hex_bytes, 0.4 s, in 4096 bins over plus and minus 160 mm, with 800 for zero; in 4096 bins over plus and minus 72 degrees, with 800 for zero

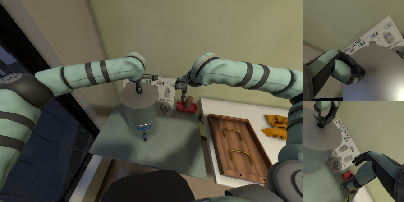R 138 326 361, 0 100 0, -16 0 99, 63, tips 12 1 104, 17 77 105, 4 77 105. L -62 345 417, 0 100 1, 16 1 -99, 27, tips 13 -20 104, 18 -60 105, 4 -60 105. Base. Camera 728, 1 73 68, 100 -1 0

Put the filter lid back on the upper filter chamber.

8018048028008008003868008008008008008008008008007FC7FB7EE8008008009E77D99688808186FC84F7FB771827800800800
